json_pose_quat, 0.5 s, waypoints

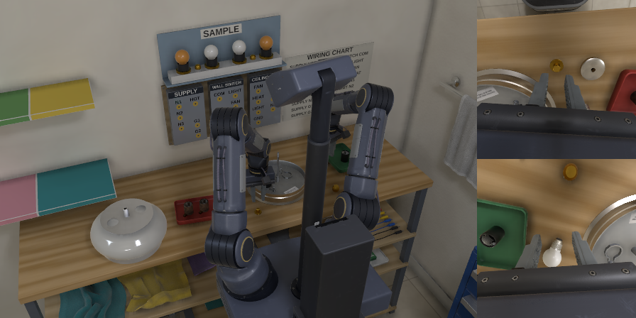R 497 -347 963, 0 0 -100, -33 94 0, 46. L 393 -16 933, 0 0 -100, 15 99 0, 24. Base. Camera -819 460 2042, 77 -26 -58, -34 -94 -3
{"right": {"position": [0.497, -0.347, 0.963], "rotation": [0.000, -0.166, 0.986, 0.002], "gripper": 0.046}, "left": {"position": [0.393, -0.016, 0.933], "rotation": [0.001, 0.073, 0.997, 0.002], "gripper": 0.024}, "base": [0.000, 0.000, 0.000]}

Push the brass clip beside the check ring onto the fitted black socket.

{"right": {"position": [0.554, -0.474, 0.954], "rotation": [0.003, 0.137, 0.991, 0.002]}, "left": {"position": [0.393, -0.015, 0.928]}}
